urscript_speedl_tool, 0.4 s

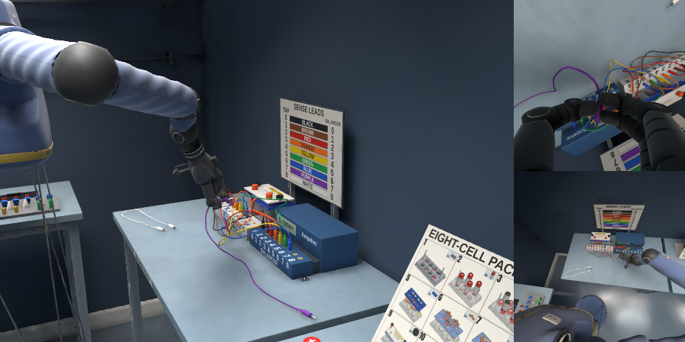R -126 495 1548, 31 89 32, -2 -33 94, 1, tips 0 -14 159, 15 8 160, -15 12 161. Base. Camera 690, -1 25 97, 100 2 0

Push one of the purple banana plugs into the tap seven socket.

speedl(in_tool([0.030, 0.114, 0.022, -0.53, -0.15, 1.52]), a=5)
rq_move(255)
set_thumb([0.000, 0.000, 0.000])
set_index([0.000, 0.000, 0.000])
set_middle([0.000, 0.000, 0.000])
set_base([0.000, 0.000, 0.000])
